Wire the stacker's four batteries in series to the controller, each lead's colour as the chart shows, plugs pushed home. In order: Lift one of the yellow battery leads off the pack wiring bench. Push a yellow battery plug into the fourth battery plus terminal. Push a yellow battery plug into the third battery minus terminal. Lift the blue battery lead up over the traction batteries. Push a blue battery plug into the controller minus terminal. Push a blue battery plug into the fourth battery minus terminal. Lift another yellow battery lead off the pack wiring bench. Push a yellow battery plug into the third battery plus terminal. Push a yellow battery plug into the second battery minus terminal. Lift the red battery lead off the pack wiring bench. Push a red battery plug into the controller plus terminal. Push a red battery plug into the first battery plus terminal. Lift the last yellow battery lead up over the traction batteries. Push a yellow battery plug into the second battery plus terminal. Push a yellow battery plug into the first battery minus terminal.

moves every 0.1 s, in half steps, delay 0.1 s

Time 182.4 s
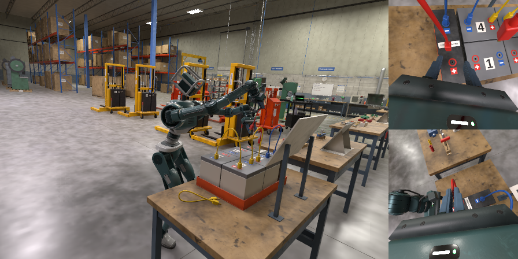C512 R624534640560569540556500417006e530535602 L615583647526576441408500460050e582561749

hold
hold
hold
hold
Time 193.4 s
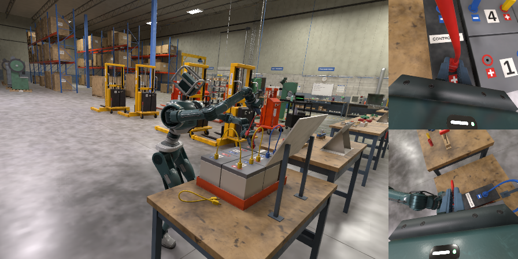C512 R619545639560570540556500417006e526544590 L616607640529572436409500459019e581575747

hold
hold
hold
hold
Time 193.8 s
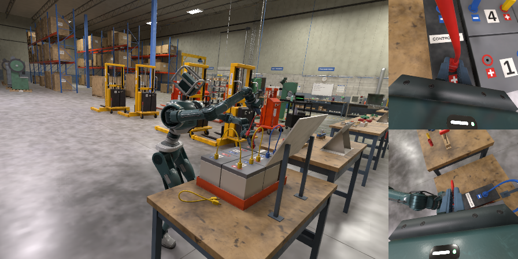C512 R619545639560570540556500417006e526544590 L616607640529572436409500459019e581575747

hold
hold
hold
hold
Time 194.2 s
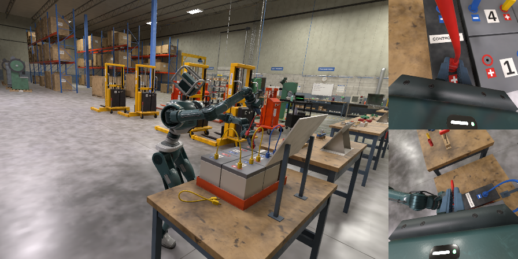C512 R619545639560570540556500417006e526544590 L616607640529572436409500459019e581575747

hold
hold
hold
hold
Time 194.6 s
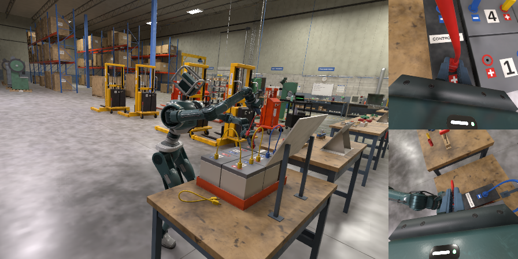C512 R619545639560570540556500417006e526544590 L616607640529572436409500459019e581575747

hold
hold
hold
L498494502500500500531
hold
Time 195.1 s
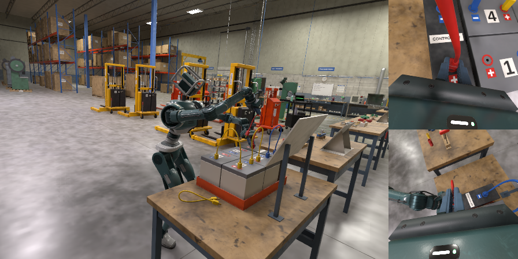C512 R619545639560570540556500417006e526544590 L616607640529572436409500459019e581575747

hold
hold
hold
L500500500
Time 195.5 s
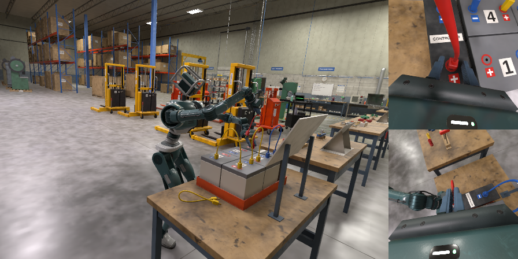C512 R619545639560570540556500417006e526544590 L616606640529572436409500459047e581574747

hold
R502506498
R503512493 L498498502
R504520489 L493482516
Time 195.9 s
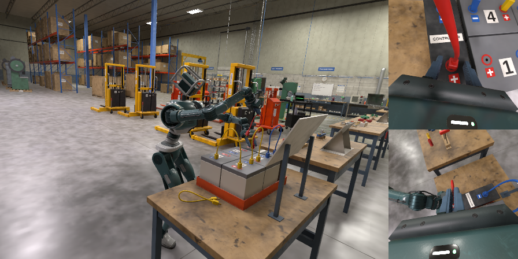C512 R619546639560570540556500417006e526544590 L616606640529572436409500459050e581574747

R506526487 L486464531
R506532487 L470446536
R507534484 L455442529498496500500
R507534484 L441458491500492500500e505474493
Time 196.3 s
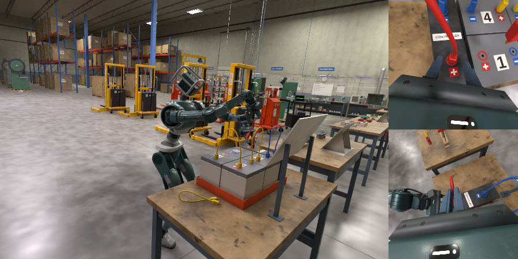C512 R620551636560569540556500417006e526547588 L613599645529572436409500459050e580572753

R507534484 L435476449502488502500e512482447
R506528487 L441472426507490503500e515476418
R504520489 L451454426509496504500e511462408
L466446437509506504500
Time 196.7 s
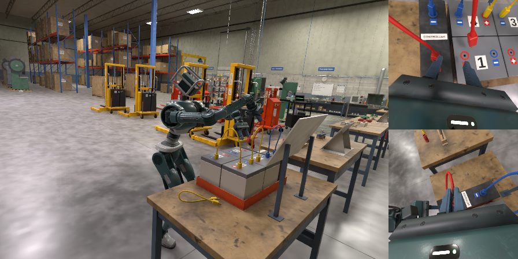C512 R621558633560569540556500417006e525551586 L600592638532573440412500453050e582567744

R500502500 L475454454507514503500
L487472474502512502500
L496488491
L500498498500502500500
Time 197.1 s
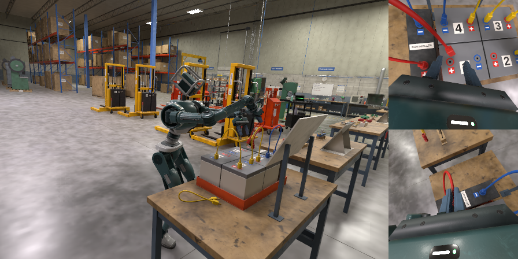C512 R622559633560569540556500417006e525552586 L594583627527577442409500459050e583560732

hold
hold
hold
hold
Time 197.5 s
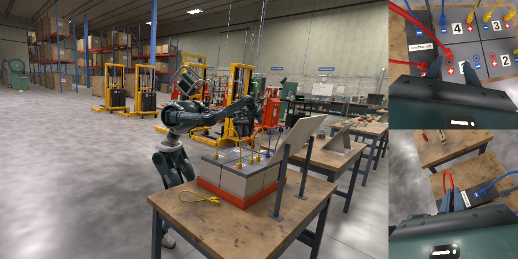C512 R622559633560569540556500417006e525552586 L594582627526577441409500460050e583560732

hold
hold
hold
hold
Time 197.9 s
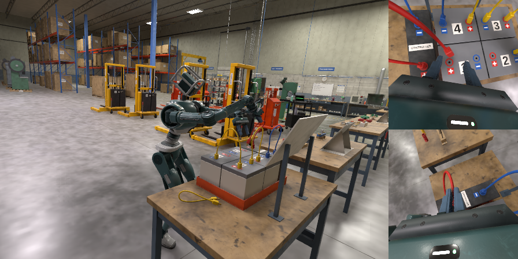C512 R622559633560569540556500417006e525552586 L594582627526577441409500460050e583560732

R504522497 L512526488
R505542493 L524552475
R508548490 L527562469498500500500
R507538493 L523556469
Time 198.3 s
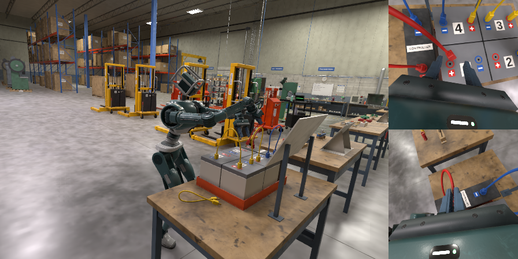C512 R622562633560569540556500417006e525555585 L596586626526577441409500459050e583563730

R504526497 L520550474498500498500
R500516500 L518546476
L517540481
L513530483
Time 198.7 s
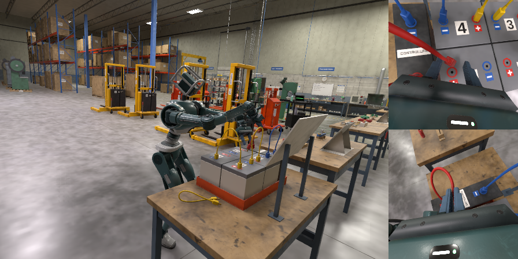C512 R623569631560569540556500417006e525558585 L601599619526576440409500459050e582569725

L508518490
hold
R500500500
hold
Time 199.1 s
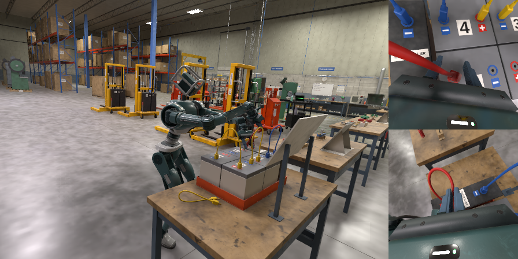C512 R623570631560569540556500417006e525558585 L604603616526576440409500459050e581571723

hold
hold
L492498512500500500492e503494516
L483498519e504494524
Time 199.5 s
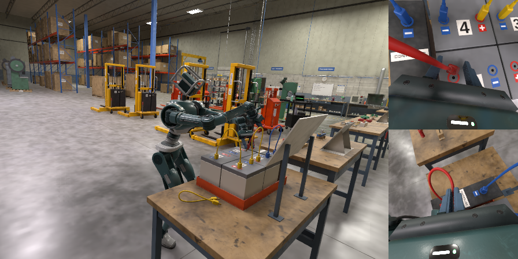C512 R623570631560569540556500417006e525558585 L603603616526576440409500459050e581571723

L487498517
hold
hold
hold
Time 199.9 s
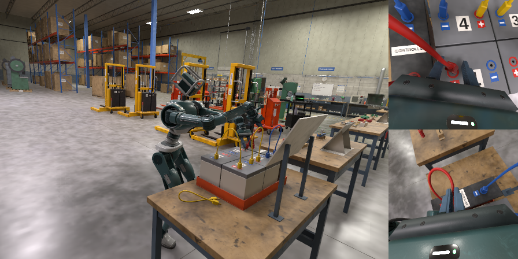C512 R623570631560569540556500417006e525558585 L601603619527576440409500459042e582571727

hold
hold
hold
hold
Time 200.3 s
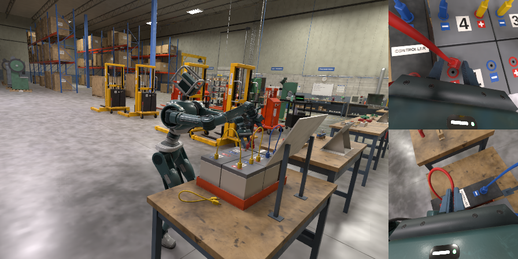C512 R623570631560569540556500417006e525558585 L601603619527576440409500459042e582571726

hold
R498500498 L500500500502500500460
R493502497 L500500500502500500460
R484502493 L500500500500500500461
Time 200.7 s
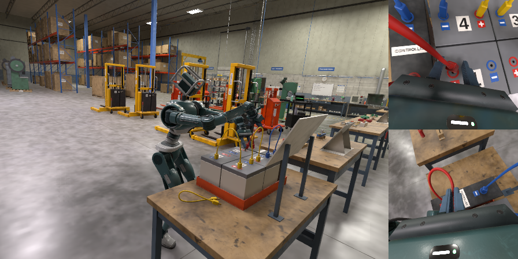C512 R623570631560569540556500417006e525558585 L601603619527576441409500459039e582571726

R478504490e481500477
R473504489 L500506500
R475504488 L500510500
R484504493
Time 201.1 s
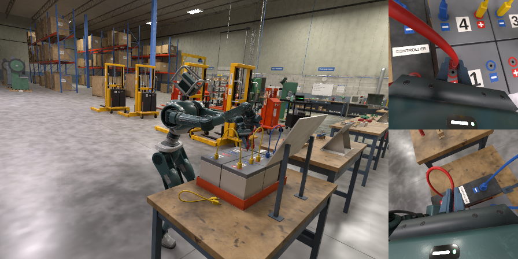C512 R619570629560569540556500417006e521559580 L601602619527576440409500459019e582570726

hold
hold
hold
R485504497 L500502500
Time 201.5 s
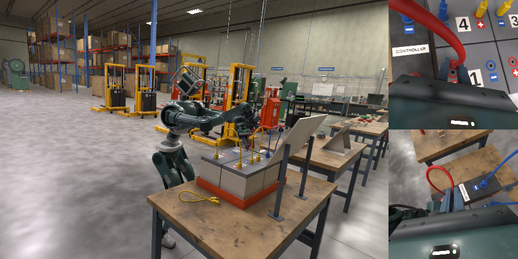C512 R617570629560569540556500417006e520559579 L601602619527575440409500459019e582571726

R469504496 L496494503502500502500
R460504495 L488492510511500504500
R459504498 L481492518516500507500
R459504498 L486498513511500506500
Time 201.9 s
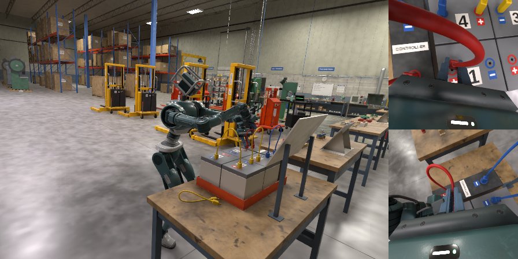C512 R610571628560569540555500417006e516561575 L599602621525579444409500460019e582569726

R459504498 L495504505
R461504497 L500510500
R463504497 L500514500
R477504498 L500510500
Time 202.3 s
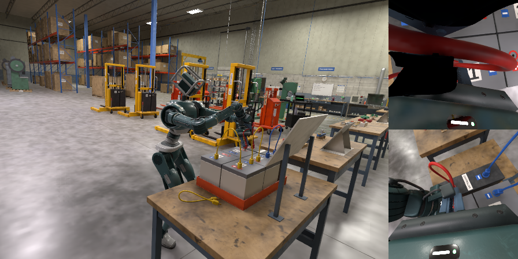C512 R601571627560569540555500417006e510562570 L598603622523582447409500460019e582569725

hold
R500502500
hold
R500500500500500500540 L502504498
R500502500500500500540 L502516498
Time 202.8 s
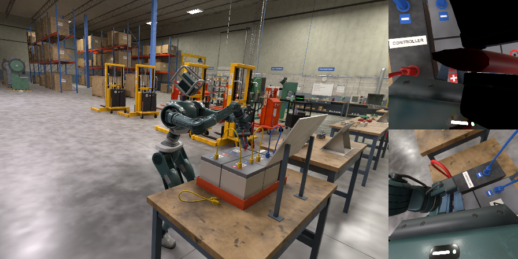C512 R599571627560569540556500417006e508562568 L598604622524582447409500460019e582569725

R502502500500500502540 L501530496
R502502498500500502540 L503536493
R500502498500498500540 L502536491
R499502494500498500536 L504536491
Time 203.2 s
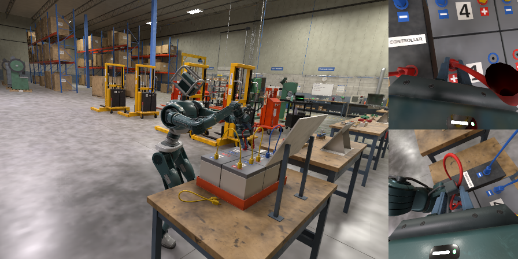C512 R599571627560570540556500417034e509562568 L598606622524581447409500459019e582571725

R494496491 L503526493
R483486483 L500516498
R471478475 L498504502
R460472469e465482476 L498498502
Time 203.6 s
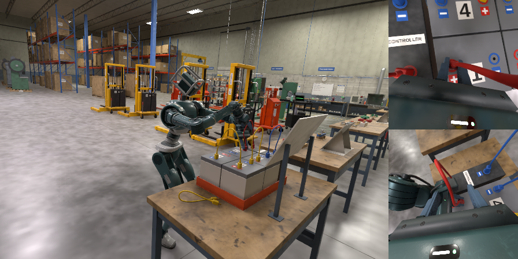C512 R598571626559570540556500417066e507562567 L598607622524581446409500459019e582571725

R456470472 L498496502
R470480481 L498494502
hold
hold
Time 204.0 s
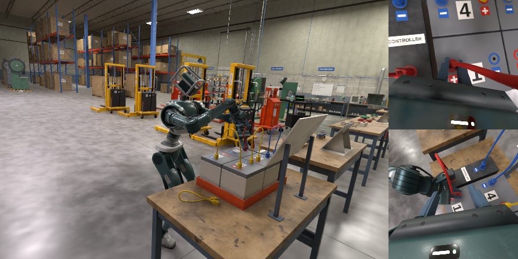C512 R590565620560569540556500417070e500560562 L598607622523581446409500459019e582571726

hold
R478474510 L498496502502500500526
R455448521
R445436523
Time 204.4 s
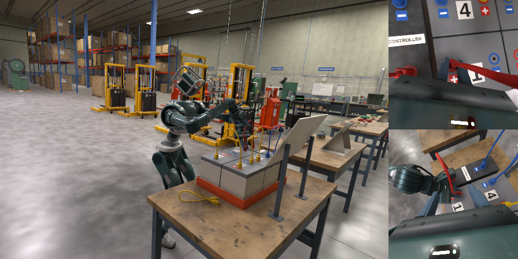C512 R588563620559570541556500417070e499559562 L598607622523581447409500459024e582571726

R449446522 L498496500
R470468514 L494480511
R489488504 L489460527e506472523
L482442544
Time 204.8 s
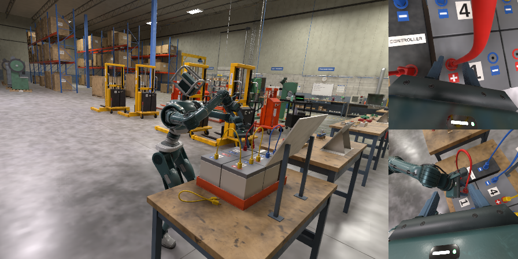C512 R578552624560570540556500417070e497554561 L597605623523582447409500460045e582570726

L478436557
L475452574
L476476588500502502500
L488494598
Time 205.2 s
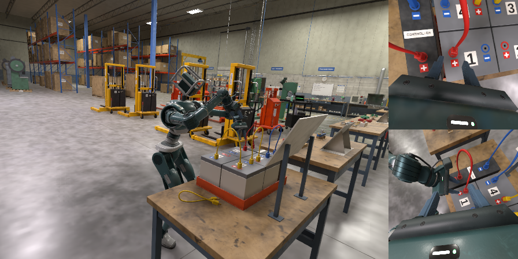C512 R577552624559570540556500417070e497554561 L592593635524581447409500460045e583564737

L500502596
L505504582
L506502564500498502500
L503502536
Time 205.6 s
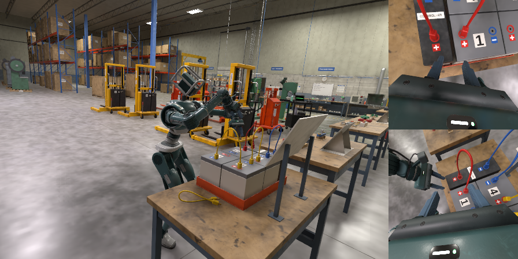C512 R577552625559570540556500417070e497554561 L591592654523581447408500460045e580565757

L500502512
hold
hold
hold
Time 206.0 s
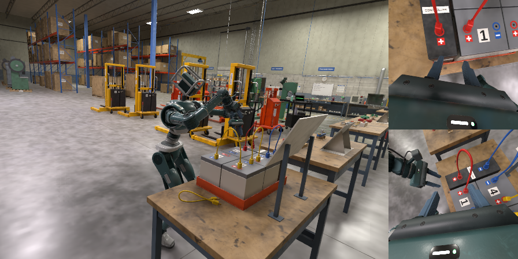C512 R577552624559570540556500417070e497554561 L592592659523581447409500460045e579565761

B498496500
B495490500
B492482501
R498500498 B489476501
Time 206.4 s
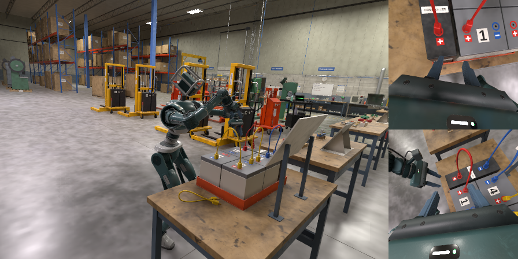C512 R576552623559570540556500417070e496554560 L590593658523582447409499460045e577565760

B487471501
B485468501
B484467502
B484467502
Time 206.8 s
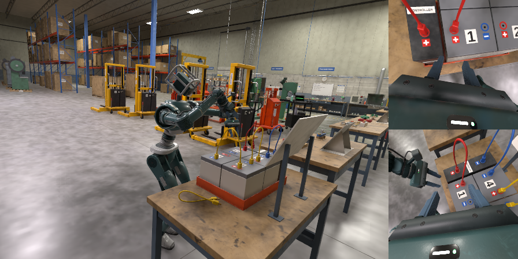C512 R567552615559570540556500417070e487554551 L581592649523582447409500459045e568565751

B485469501
B487472501
B489477501
B492482501
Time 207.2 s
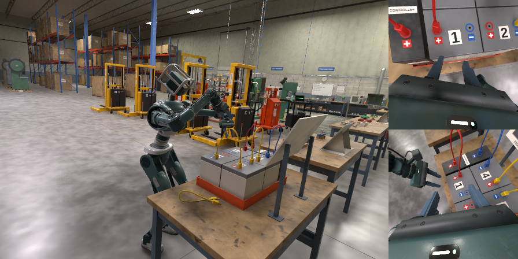C512 R556552605559570541557500418070e476554541 L570592640524582447409500459045e556565742

B495489500
hold
hold
hold
